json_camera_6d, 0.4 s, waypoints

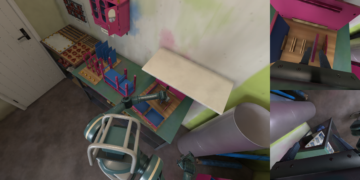R 399 546 1024, 21 17 96, -79 61 6, 110. L 295 72 1233, 32 14 94, 72 61 -33, 29. Base. Camera 1234, 3 -51 -86
{"right": {"position": [0.399, 0.546, 1.024], "rotation": [0.580, 0.771, -0.264, -0.787, 0.613, 0.061], "gripper": 0.110}, "left": {"position": [0.295, 0.072, 1.233], "rotation": [0.617, -0.781, -0.096, 0.719, 0.609, -0.335], "gripper": 0.029}, "base": [0.000, 0.000, 0.000]}

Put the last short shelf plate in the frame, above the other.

{"right": {"position": [0.399, 0.546, 1.024], "rotation": [0.580, 0.771, -0.264, -0.787, 0.613, 0.061], "gripper": 0.110}, "left": {"position": [0.309, 0.077, 1.271], "rotation": [0.617, -0.781, -0.097, 0.719, 0.609, -0.334], "gripper": 0.029}, "base": [0.000, 0.000, 0.000]}
